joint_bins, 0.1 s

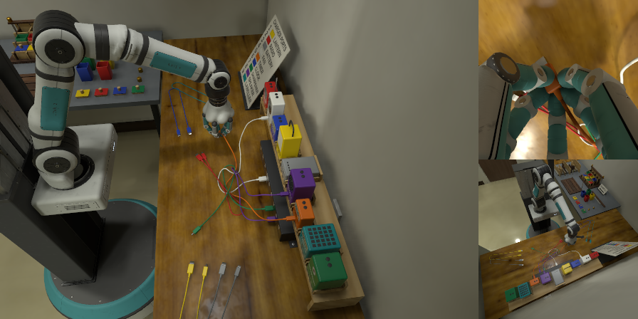R joints -13 17 106 1 58 89, 548 122 78, -1 2 -100, 24 -97 -2, 8, tips 0 -20 144, 13 -5 148, 5 6 146, -6 6 146, -14 -5 148. Torso joints 470. Base. Camera 513 -667 906, 8 62 -78, 99 -12 1

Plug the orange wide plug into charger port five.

128 128 128 128 128 128 0 128 128 128 128 128 128 128 128 128 128 128 128 128 128 128 128 128 128 128
